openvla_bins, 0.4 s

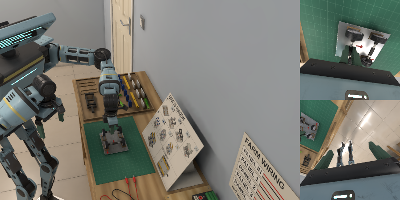R -412 113 1321, -4 81 59, -42 52 -74, 110. L -209 171 1726, -4 81 59, 30 57 -76, 10. Base. Camera 1220, 5 -81 -59

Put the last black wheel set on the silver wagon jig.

128 128 128 128 128 128 255 128 135 134 128 128 128 1 128 128 128
